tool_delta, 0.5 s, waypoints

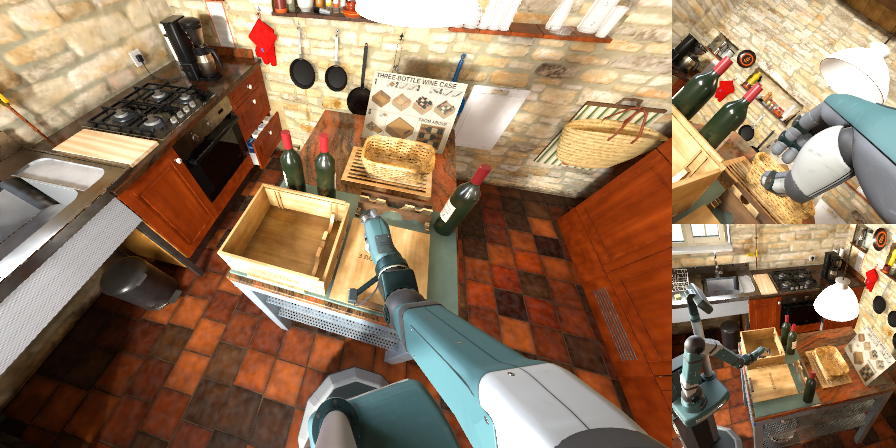R 79 478 318, -9 73 68, -9 -68 73, 21, tips 15 29 124, 21 65 126, 4 65 125. Base. Head 75 55. Camera 1642, 0 82 57, 100 0 0

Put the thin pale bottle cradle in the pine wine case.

R461517533511496508489t500509498i500491498m500495499 E499500
